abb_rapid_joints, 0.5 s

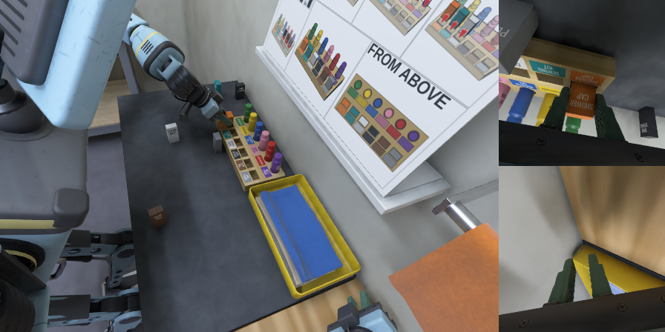R joints 117 69 -90 86 -64 37 -100, 656 -385 866, 62 49 -61, -71 0 -71, 20. L joints 142 56 -117 124 -129 62 -98, 566 254 857, 64 -1 -77, -1 100 -2, 33. Torso joints 311. Base. Camera 348 -407 1440, 29 58 -77, 93 -35 9
T_ROB_R: MoveAbsJ [116.7,68.7,-90.0,86.1,-63.7,36.9,-100.4], vmax, fine, tool0;
T_ROB_R: g_MoveTo 19.6;
T_ROB_L: MoveAbsJ [141.6,55.8,-117.2,123.9,-128.9,62.0,-97.9], vmax, fine, tool0;
T_ROB_L: g_MoveTo 33.3;
Set_torso [311.4];
Set_base [0.0,0.0,0.0];

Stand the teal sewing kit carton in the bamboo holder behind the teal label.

T_ROB_L: MoveAbsJ [142.1,56.0,-117.0,124.4,-128.4,62.5,-98.1], vmax, fine, tool0;
T_ROB_L: g_MoveTo 48.3;
Set_base [0.0,0.2,0.0];
